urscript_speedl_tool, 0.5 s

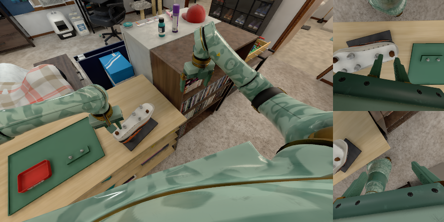R 129 397 408, 0 100 0, 95 0 31, 110. L -232 495 240, -1 100 0, -92 -1 -39, 28. Base. Camera 711, 0 83 56, 100 0 0

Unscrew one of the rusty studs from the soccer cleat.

speedl(in_tool([0.000, 0.000, 0.000, 0.00, 0.00, 0.00]), a=5) # right
rq_move(0) # right
speedl(in_tool([-0.007, 0.014, 0.007, 0.00, 0.01, 1.04]), a=5) # left
rq_move(190) # left
set_base([0.000, 0.000, 0.000])
